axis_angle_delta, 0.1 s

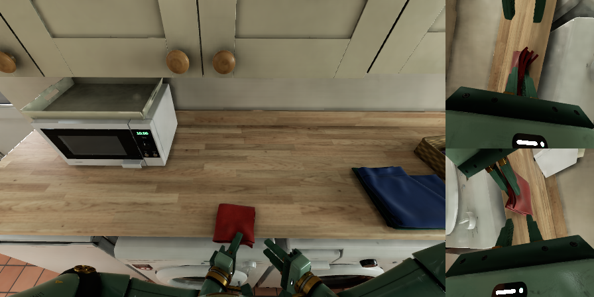R 276 -141 961, 76 53 -38, 45 0 89, 28. L 314 -53 934, 86 -47 -20, -22 0 -97, 10. Base. Head 0 46. Camera 99 0 1583, 70 0 -72, 0 -100 0

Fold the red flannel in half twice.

right position: 0.0 0.0 0.0
left position: 0.5 0.1 1.8; rotation: 0.00 1.00 0.00 4.0; gripper: 0.6
base: 0.0 0.0 0.0
